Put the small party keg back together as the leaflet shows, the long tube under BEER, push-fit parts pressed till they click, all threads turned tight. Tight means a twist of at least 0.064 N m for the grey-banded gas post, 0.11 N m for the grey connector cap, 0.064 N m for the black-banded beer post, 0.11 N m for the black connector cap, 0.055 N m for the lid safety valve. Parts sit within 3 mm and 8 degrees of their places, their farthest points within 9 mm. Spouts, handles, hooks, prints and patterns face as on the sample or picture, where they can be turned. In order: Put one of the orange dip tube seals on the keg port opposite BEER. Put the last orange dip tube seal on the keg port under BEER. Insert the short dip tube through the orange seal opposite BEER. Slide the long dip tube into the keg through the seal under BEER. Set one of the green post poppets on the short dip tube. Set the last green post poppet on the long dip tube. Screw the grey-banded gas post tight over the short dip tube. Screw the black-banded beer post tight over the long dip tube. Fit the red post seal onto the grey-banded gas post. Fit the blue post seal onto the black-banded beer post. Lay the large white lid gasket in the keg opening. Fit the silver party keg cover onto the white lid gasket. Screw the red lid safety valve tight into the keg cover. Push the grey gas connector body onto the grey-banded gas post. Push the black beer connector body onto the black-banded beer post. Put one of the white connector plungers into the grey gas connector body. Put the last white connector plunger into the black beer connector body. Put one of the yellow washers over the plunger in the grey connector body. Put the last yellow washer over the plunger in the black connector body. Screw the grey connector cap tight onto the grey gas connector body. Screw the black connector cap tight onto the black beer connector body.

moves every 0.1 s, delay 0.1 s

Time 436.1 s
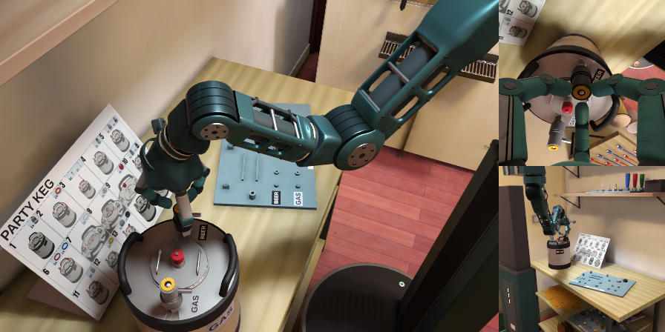C547 R470652367500600500599500486028t500478636i519511637m481511637e542625385

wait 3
R500499499
R499494494500498500500
R498488486500495500500
R496488473500491500500
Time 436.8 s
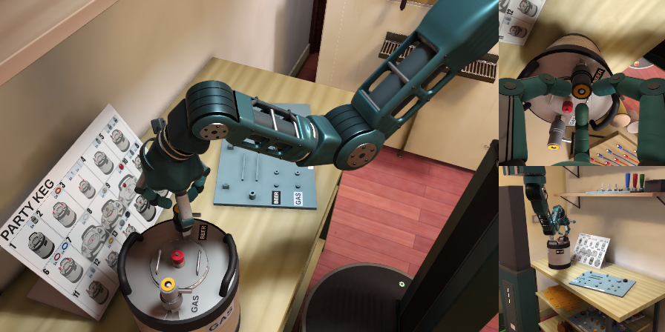C547 R469651365500600500599500487029t500478636i520511637m480511637e540624384

R496493461500488500500
R496497451500486500500
R498499446500484500500
R499499449500485501500
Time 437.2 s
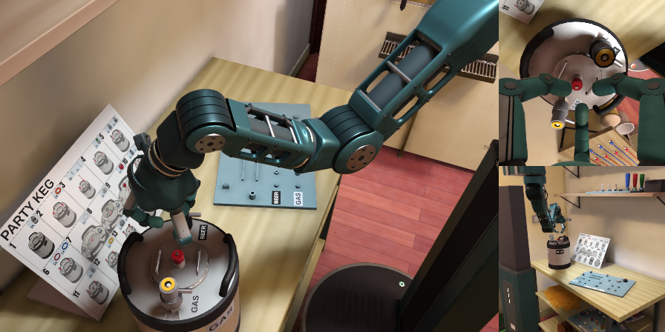C547 R468648349501600500600499505029t500478636i520511637m480511637e538619375

R501501455500487501500
R502502465499490500500
R502504475499492500500
R501503487
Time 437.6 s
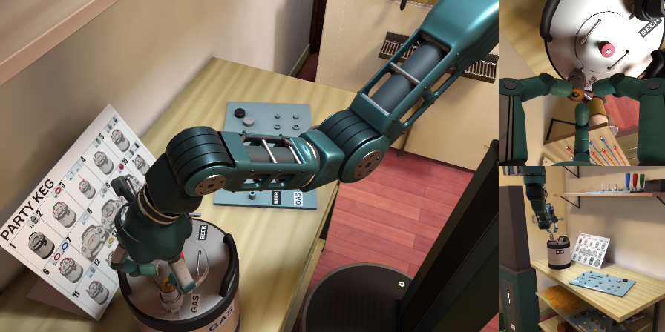C547 R469649332501600500598499522029t500478636i520511637m480511637e537615368

hold
hold
hold
R500504501
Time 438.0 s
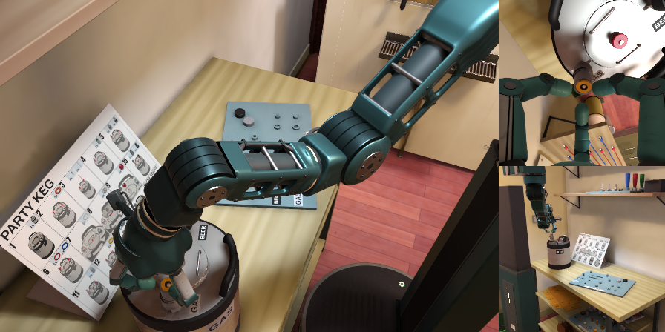C547 R469649330500600500597500524029t500478636i520511637m480511637e538615368

R500507501
R500508501
R500505500
R500503498
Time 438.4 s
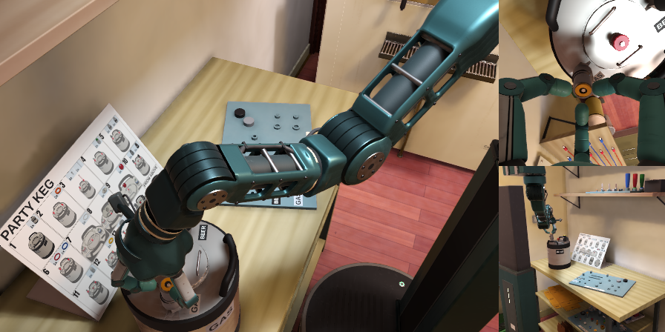C547 R469652330500600500597500524029t500478636i520511637m480511637e538615369

R499501496
R499499496
R499499496
R499500496
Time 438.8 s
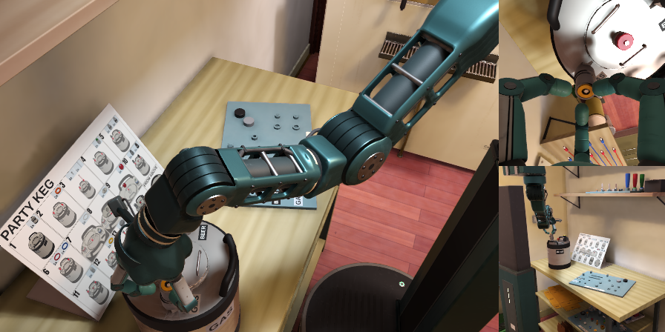C547 R469652328500600500597500524029t500478636i520511637m480511637e538615368

R499500496
R499499498
R500498500
R500494502
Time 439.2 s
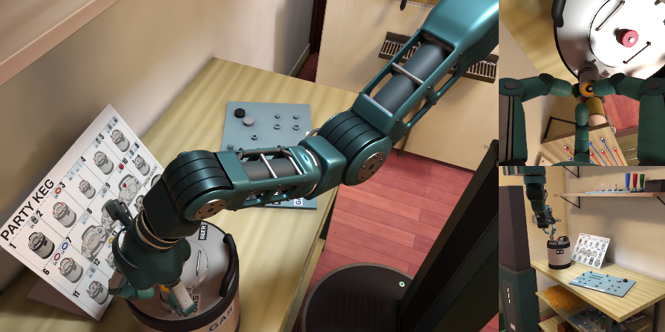C547 R468652327500600500597500524029t500478636i520511637m480511637e537614367

R501491504
R501492503
hold
hold
